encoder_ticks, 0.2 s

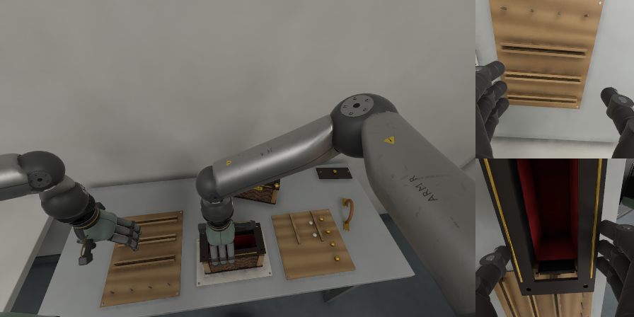R joints 91 -8 -121 96 -59 -3 1, 383 80 150, 1 0 -100, -98 -21 0, 95, tips 0 -59 145, 23 54 146, 0 54 147, -23 54 147. L joints 99 81 -123 129 -70 -14 57, 335 384 202, 0 0 -100, -22 98 0, 105, tips 0 62 145, 23 -61 146, 0 -61 146, -23 -61 147. Torso joints 929. Base. Camera 133 11 829, 66 6 -75, 9 -100 0
3079,1959,674,3139,1374,2015,2055,95,0,-59,145,23,54,146,0,54,147,-23,54,147,3176,2967,645,3510,1255,1891,2702,105,0,62,145,23,-61,146,0,-61,146,-23,-61,147,929,0,0,2048

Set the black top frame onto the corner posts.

3069,1957,666,3132,1380,2009,2051,80,0,-44,146,23,47,147,0,46,147,-23,46,147,3176,2967,645,3511,1255,1890,2702,106,0,63,146,23,-61,146,0,-61,146,-23,-61,146,929,0,0,2048
